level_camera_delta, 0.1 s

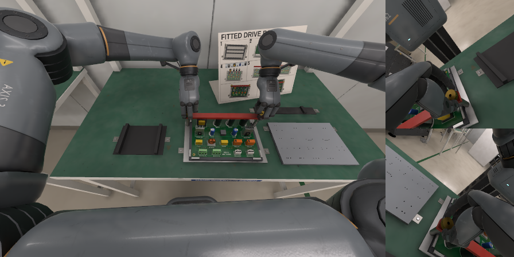R 274 391 337, 0 100 0, -1 0 -100, 19, tips 16 29 123, 25 66 125, 6 62 124, -13 40 64. L -24 390 340, 0 100 0, -8 0 100, 19, tips 17 -29 123, 25 -66 125, 6 -65 124, -13 -40 64. Base. Head -3 56. Camera 475, 0 83 56, 100 0 0

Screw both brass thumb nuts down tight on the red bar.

R502500500500551500485t504520494i499488497m500492497r500500497 L501500499501547500484t504471488i498518494m500515493r500500497 B500500500
